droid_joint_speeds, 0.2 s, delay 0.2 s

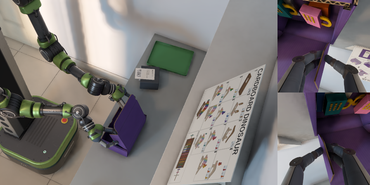R joints -19 9 88 -56 -58 -35, 704 -99 911, 89 20 -42, -15 98 15, 0, tips 0 -8 141, 12 6 142, -12 7 144. L joints -18 8 88 -54 -57 -35, 704 108 909, 89 -21 -41, 15 97 -18, 0, tips 0 8 141, 12 -6 143, -12 -6 144. Torso joints 638. Base. Camera 1024 -696 2471, -18 49 -85, 91 40 4

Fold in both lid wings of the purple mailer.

[-0.03, -0.06, -0.38, -0.95, 0.19, 1.16, 1.00, 0.000, -0.016, 0.010, 0.000, 0.010, 0.007, 0.000, 0.010, 0.009, -0.01, -0.05, -0.38, -0.93, 0.22, 1.16, 1.00, 0.000, 0.000, 0.000, 0.000, 0.000, 0.000, 0.000, 0.000, 0.000, 0.000, 0.000, 0.000, 0.00]
